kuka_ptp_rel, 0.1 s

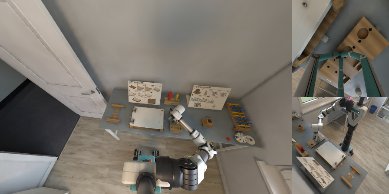R joints 26 47 -39 116 53 -102 130, 481 -285 883, 0 0 -100, 10 -100 0, 8, tips 0 -10 199, 6 4 197, -12 9 200. Torso joints 469. Base. Camera 49 -5 1983, 57 4 -82, 6 -100 0

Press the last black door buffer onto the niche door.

GRIP(0.0)
